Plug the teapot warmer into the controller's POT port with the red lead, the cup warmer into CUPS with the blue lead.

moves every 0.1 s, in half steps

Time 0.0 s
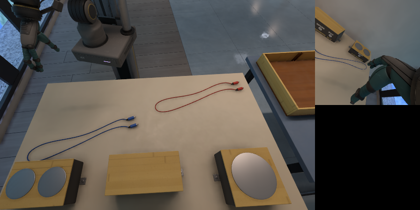C559 R405581344500600500477500403081t513490603i518589604m503590605e408525448

R498500500
Rm500499500
Ri498500500m500484499
Ri496500500m500463488
Ri496500500m501453468
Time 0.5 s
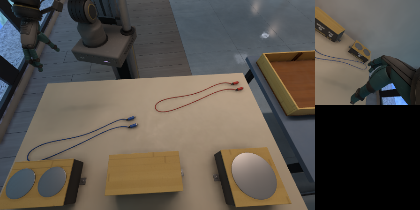C559 R405581344500600500477500403073t513490603i515589604m503561599e408525448

Ri497500500m502465463
hold
hold
Rm500499494
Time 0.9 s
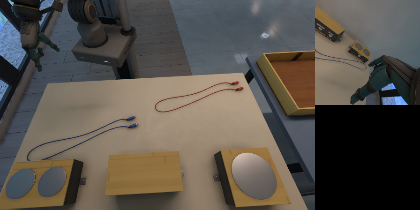C559 R405581344500600500477500403061t513490603i513589604m505536566e408525448

Rm500500496
B500503502
B501511506
B502523511
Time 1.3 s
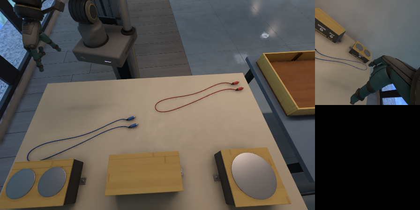C559 R407581343500600500478500402061t513489603i513589604m505536563e409525447

B503535517
R504500496 B503545523
B504554528
B504562531
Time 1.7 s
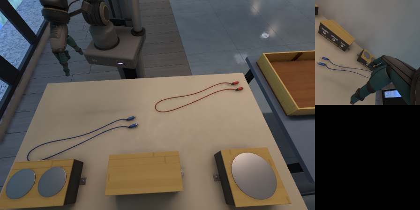C559 R433581338500600500485500401061t513489603i513589604m505536563e425525443

B505568534
B504572536
B504573537
B504572536
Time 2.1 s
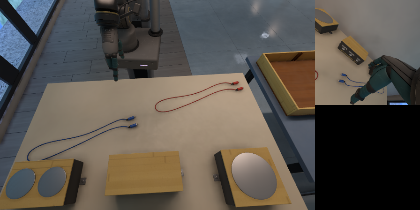C559 R467582334500600500493500400061t513489603i513589604m505536563e453525437

B505569535
B505564533
B504556529
B503548524
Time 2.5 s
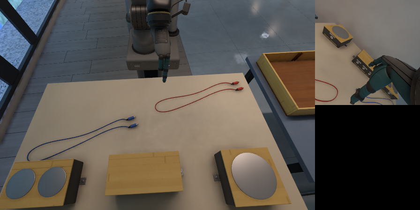C559 R506582333500600500503500400061t513489603i513589604m505536563e479525434

B503538519
B502526513
B501514507
hold
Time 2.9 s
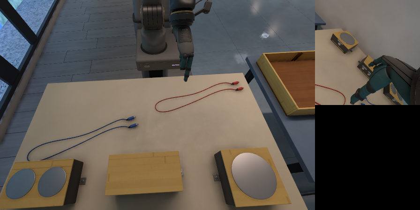C559 R518581333500600500507500400061t513489603i513589604m505536563e491525434

hold
hold
hold
hold
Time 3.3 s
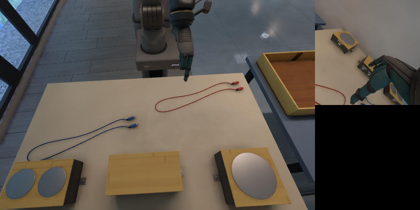C559 R518581333500600500507500400061t513489603i513589604m505536563e491525434

E490500
E466501
E432501
E398502
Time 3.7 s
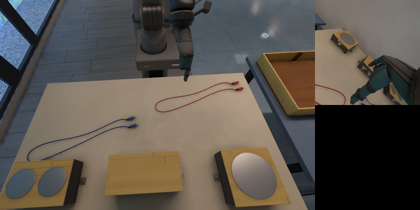C559 R518581333500600500507500400061t513489603i513589604m505536563e491525434

E375502
E369502
E381502
E410501
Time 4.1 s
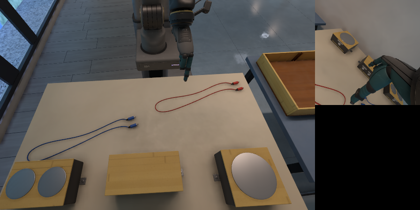C559 R518581333500600500507500400061t513489603i513589604m505536563e491525434

hold
hold
hold
hold
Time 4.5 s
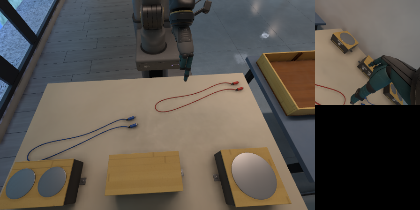C559 R518581333500600500507500400061t513489603i513589604m505536563e491525434

hold
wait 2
R513514505501496493500t500504501i500496501
R533530512502494484500t500508501i500491500
R559554523504488472500t500511496i500488494
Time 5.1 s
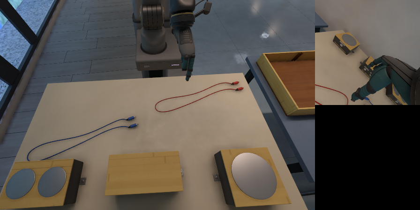C559 R521584334504600501509500400051t513495604i513581605m505536563e491525434

R580574529504484464500t500513490i500486487
R598590537506482458500t500512487i500489488
R610598540506482456500t500510490i500490493
R618602544505484461500t501511495i501490498
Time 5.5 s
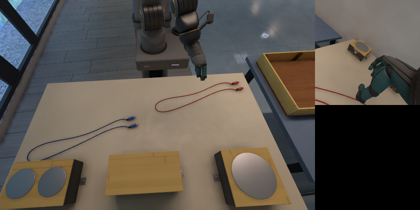C559 R537597340525597505518500402028t513511592i513566592m505536563e489525431

R618600544506486467500t501510498
R608590539505490476500t501506499i501495500
R593576535505494485500t500502499i500496499
R582566531502496490500i500497500
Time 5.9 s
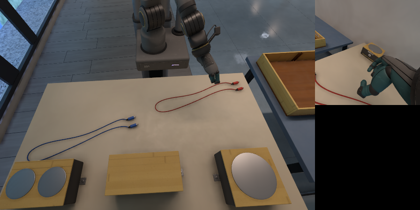C559 R554611347536593509524500403017t514518590i514558591m505536563e491524421

R574556525t500501500i500498500
R564548523t500503500
R558540519t500501500i500499500e526508454
R553536519t500504499i501495498m500500498e520510455
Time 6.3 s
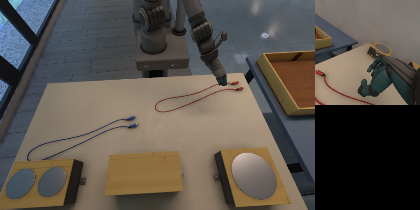C559 R563618350538592510525500403014t514520590i514557592m505536563e497525414

R551536518501500497500t500502500i500499500m500500499e518512451
R561544522t500503499i500497499
R586560529t500500501i499502501m500500501
R606578536501498497500
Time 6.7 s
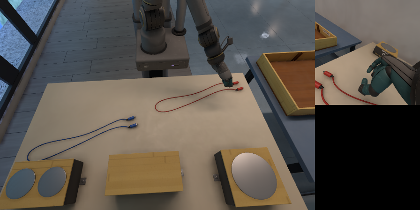C559 R572625353538592510525500403010t514523590i515555591m505536562e501527405

R614588539500498496500
R604586536i500501500
R586576529
R565562520500500496500
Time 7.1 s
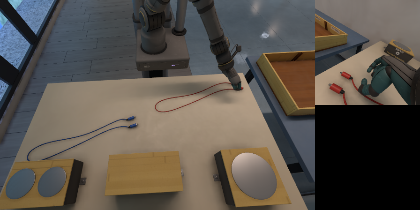C559 R589639359539591511525500403012t514522591i514557592m505536562e513537391

R542546513
R523530508
hold
hold
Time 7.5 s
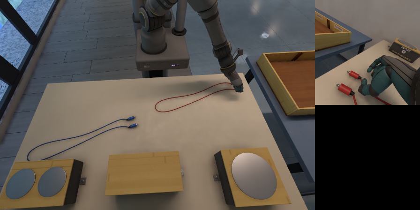C559 R595645361541591511525500403012t514522591i514557592m505536562e518542387

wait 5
R497498499
hold
R497498497
hold
hold
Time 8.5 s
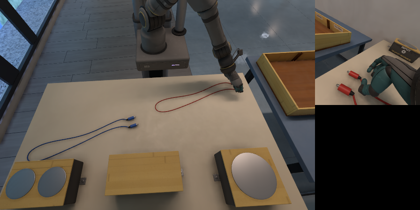C559 R595645361541591511525500403012t514522591i514557592m505536562e518543387

R500498500
R504502500500498500500
R509504501500496500500
R511506500
R512506497500496500500
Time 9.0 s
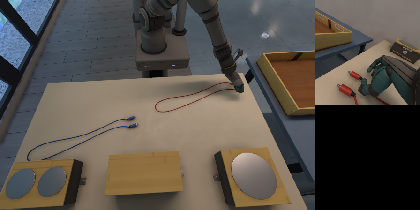C559 R596646361540591511527500404012t514522591i514557592m505536562e519543386

R512508497500496500500
R512508497500496500500
R513508499500496500500
R511506500500496500500
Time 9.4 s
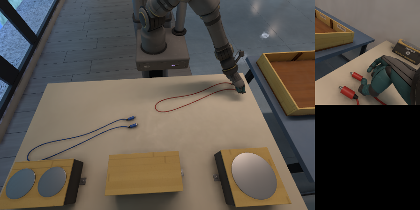C559 R598647360540591512529500404012t514522591i514557592m505536562e520545385

R512508502500496500500
R511506500499496498500
R511508500499496498500
R509510501
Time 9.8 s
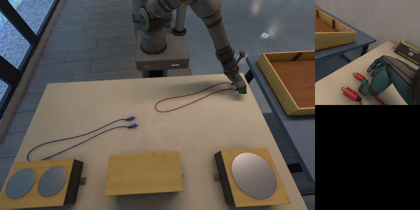C559 R600648361540591513531500405012t514522591i514557592m505536562e521547384

R507512501
R504512500
R502512499
R499512498
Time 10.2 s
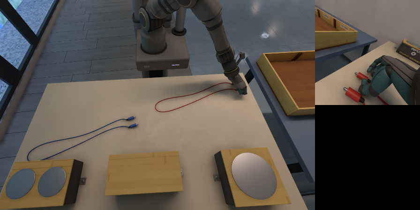C559 R602650361540591513532500405012t514522591i514557592m505536562e522548383

R497512499
R497512499
R498510501
R498510501
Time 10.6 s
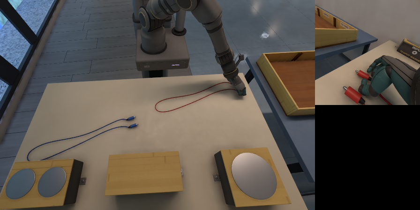C559 R601652361540591513532500405012t514522591i514557592m505536562e523550382

R497498499
R499498498
hold
hold
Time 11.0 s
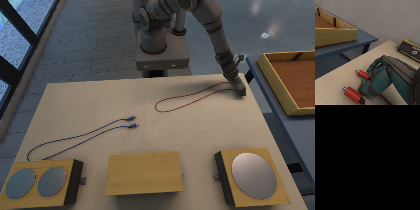C559 R601652361540591513532500405012t514522591i514557592m505536562e523550382

hold
hold
R498498501t500501500i500499500
R499498503t500505500i500495500
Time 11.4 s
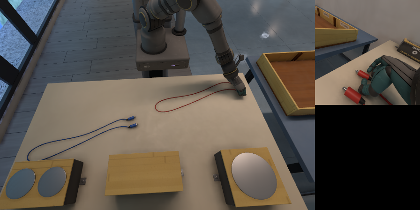C559 R602652361540591513532500405012t514522591i514557592m505536562e523550382

R499496503
R499498503i501495500
Ri501495500
Rt501502500i501495500
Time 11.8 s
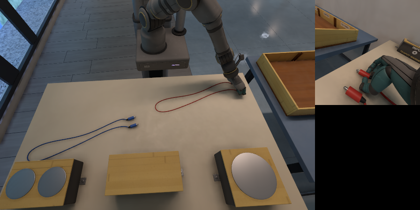C559 R602652361540591513532499405005t514526591i515551592m505536562e523550383

Rt500498499i500499499
Rt500501498i500497498m500500499
Rt501505497i501495497m500500497
Rt501508496i501493496
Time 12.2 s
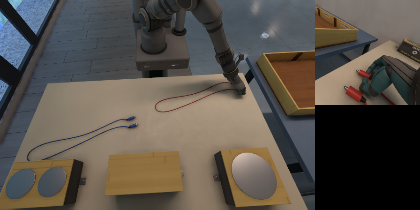C559 R602652361540591513532500405004t514526590i515549591m505536561e523550383

Rt501507497i501494497m500500497
R497496499t501508497i501493497m500500497
R497490499
R497476497m500500497
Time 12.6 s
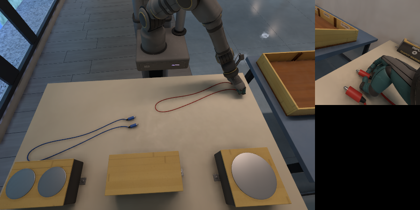C559 R602652361540591513532500405003t515527590i515548591m505536558e523550383

R496456495500504500500i502492496
R490440482500516500500
R481434465500534500500m500500498
R469442446502552499500
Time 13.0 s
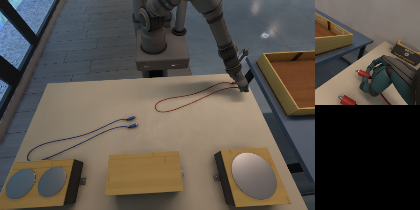C559 R600643358541591509522500402003t515527590i517548591m505536555e521544387

R461458432502564499500
R455476424500572500500t501508497m500501499
R453490420501576502500
R455498419501578502500
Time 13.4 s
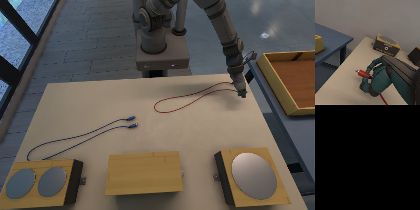C559 R594639346542591493484500401003t515527590i517548591m505537553e521543390

R455500419501578502500
R455500419500578500500
R455500419498578501500
R455500419498578501500
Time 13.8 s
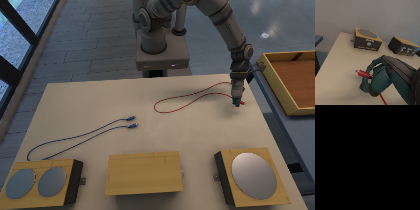C559 R587639333535591477445500417003t514527590i517548591m505537553e524547386

R457500418498578501500
R458500420500576500500
R459498422500572500500
R462500431500564500500
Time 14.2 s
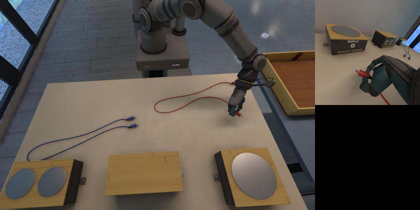C559 R581640321525591466419500442003t514527590i517548591m505537553e528556382

R469500441500554500500
R477500455500540500500
R483498470500528500500
R488498481500516500500
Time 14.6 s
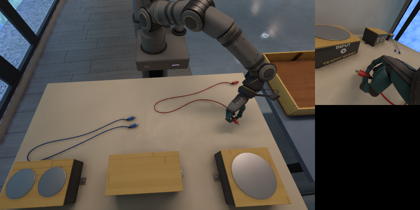C559 R576640313515591461406500465003t514527590i517548591m505537553e531565378

R494498490498508501500
hold
hold
hold
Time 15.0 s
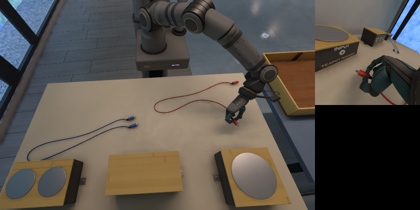C559 R576640312513591460405500467003t514527590i517548591m505537553e532567378

Rt503508496m500501499
R496500500
B500502500
R491498499 B500503500
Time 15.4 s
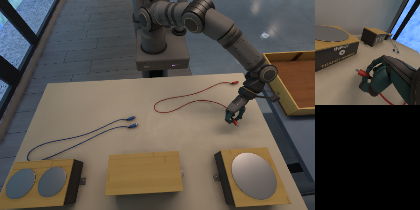C559 R576640312514591460405500467004t516527590i517548591m505538553e532566378

R489498500 B500505500
R485498500 B500506500
R480498498 B500507500
R478498499 B500508500
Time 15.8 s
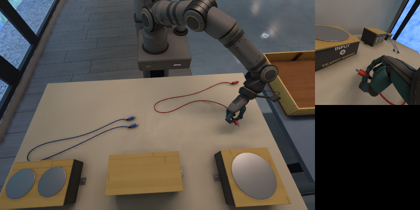C559 R576640312513591460405500467004t516527590i517548591m505538552e533565378

R475498497 B500509500
R473500498 B500511500
R471500497 B500512500
R466498497 B500513500
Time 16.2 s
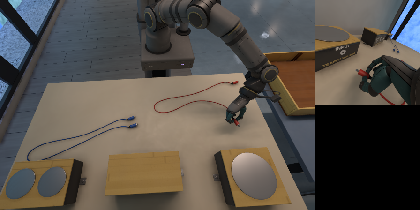C559 R577640312513591460405500467004t516527590i517548591m505538552e535562378

R464498498 B500513500
R460498497 B500514500
R458500498 B500515500
R458498498 B500517500
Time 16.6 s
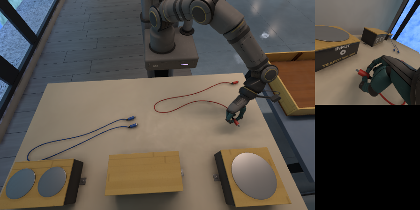C559 R577640312514591460406500467004t516527590i517548591m505538552e537559378

R457498496 B500517500
R455498497 B500517500
R453500496 B500517500
R451498497 B500518500
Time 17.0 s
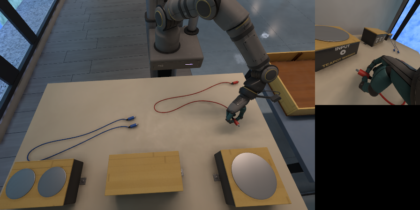C559 R577640312514591460406500467004t516527590i517548591m505538552e540555378

R453500496 B500519500
R451498497 B500519500
R451500497 B499519500
R450498495 B499519500
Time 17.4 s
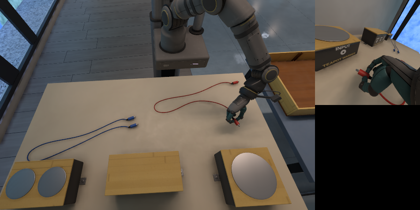C559 R577640312514591460406500467004t516527590i517548591m505538552e544551379

R451498497 B500519500
R451498497 B500518500
R451500497 B500518500
R453498496 B500517500
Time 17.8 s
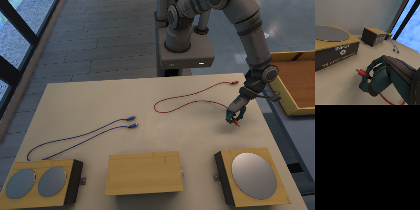C559 R577639312514591460405500467004t516527590i517548591m505538552e548548380

R455498497 B500517500
R457500496 B500516500
R457498496 B500516500
R458500498 B500515500
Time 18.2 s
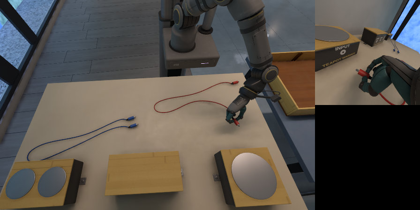C559 R577640312514591460406500467004t516527590i517548591m505538552e551546381

R460498497 B500515500
R462500498 B500513500
R466500497 B500512500
R469498498 B500511500
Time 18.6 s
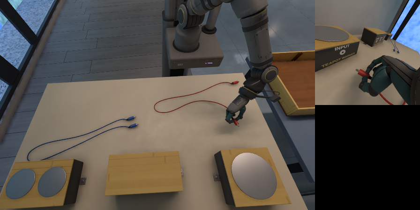C559 R576640312514591460406500467004t516527590i517548591m505538552e554544382

R471498497 B500511500
R475498497 B500509500
R478500499 B500508500
R480500500 B500506500
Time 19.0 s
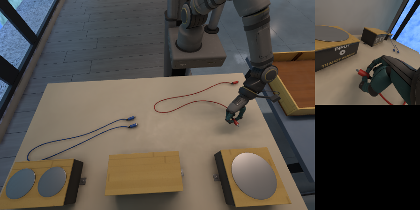C559 R576640312514591460405500467004t516527590i517548591m505538552e557543383

R484500498 B500505500
R487498499 B500504500
hold
hold
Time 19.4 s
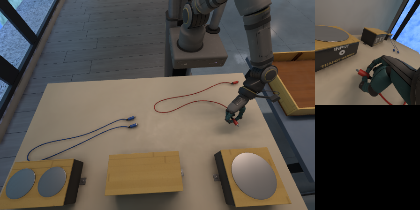C559 R576639312513591460405500467004t516527590i517548591m505538552e557543383

R496500500
hold
hold
hold
R496502491500508500500
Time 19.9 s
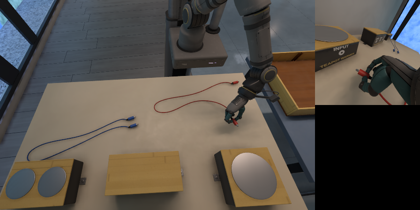C559 R575640312513591460405500467004t516527590i517548591m505538552e557543383

R495504478500518500500
R493510457500532500500
R492514440500540500500
R493516431500538500500
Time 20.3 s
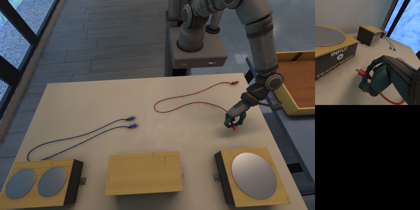C559 R574641305507591458401499483004t516527590i517548591m505538552e559548379

R494514435499528498500
R496510450499518498500
R498506464
hold
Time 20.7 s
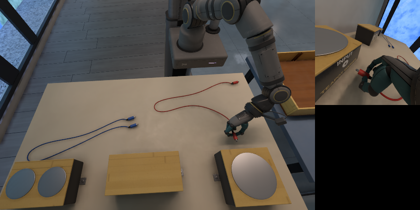C559 R574643297503591458400500493004t516527590i517548591m505538552e561556373

hold
hold
Rt500508497
hold
